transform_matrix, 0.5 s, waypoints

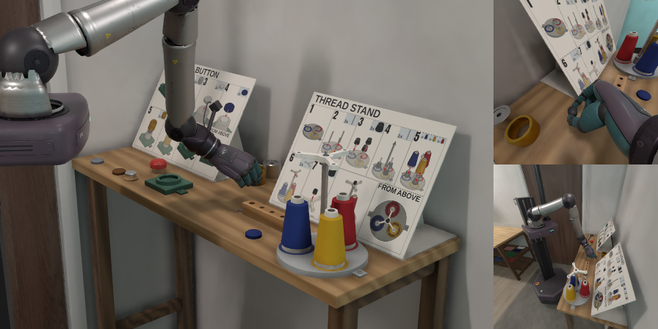R 521 323 52, 40 47 -79, 76 -64 0, 8, tips 15 29 124, 15 61 126, 6 44 64, -10 42 57, -21 41 52. Base. Camera 359 -1384 674, 8 94 -32, 100 -9 0
matrix: 0.507 0.764 0.398 0.521 0.604 -0.645 0.468 0.323 0.614 0.003 -0.789 0.052; gripper: 0.008; thumb: 0.015 0.029 0.124; index: 0.015 0.061 0.126; middle: 0.006 0.044 0.064; ring: -0.010 0.042 0.057; little: -0.021 0.041 0.052
base: 0.000 0.000 0.000

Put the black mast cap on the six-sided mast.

matrix: 0.571 0.690 0.445 0.569 0.547 -0.724 0.421 0.174 0.613 0.002 -0.790 0.195; gripper: 0.000; thumb: 0.015 0.038 0.122; index: 0.017 0.053 0.124; little: -0.020 0.040 0.053
